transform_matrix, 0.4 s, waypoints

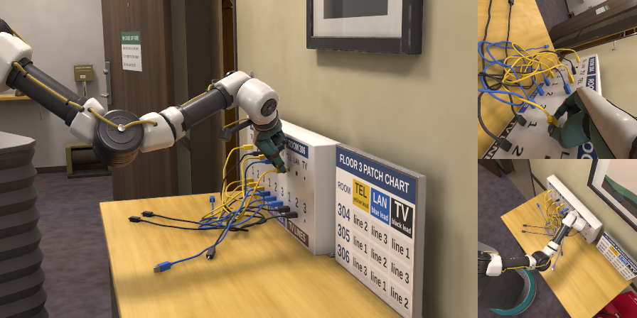R 589 -464 172, 45 -24 -86, 47 88 -1, 2, tips 17 35 124, 16 60 125, 6 45 63, -10 43 56, -22 42 51. Base. Camera -567 -1503 496, 69 70 -19, 71 -70 -2
matrix: -0.761 0.468 0.449 0.589 0.399 0.884 -0.244 -0.464 -0.512 -0.007 -0.859 0.172; gripper: 0.002; thumb: 0.017 0.035 0.124; index: 0.016 0.060 0.125; middle: 0.006 0.045 0.063; ring: -0.010 0.043 0.056; little: -0.022 0.042 0.051
base: 0.000 0.000 0.000

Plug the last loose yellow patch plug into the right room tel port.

matrix: -0.711 0.490 0.505 0.584 0.394 0.872 -0.291 -0.461 -0.583 -0.008 -0.813 0.168; gripper: 0.006; thumb: 0.017 0.033 0.124; index: 0.016 0.061 0.125
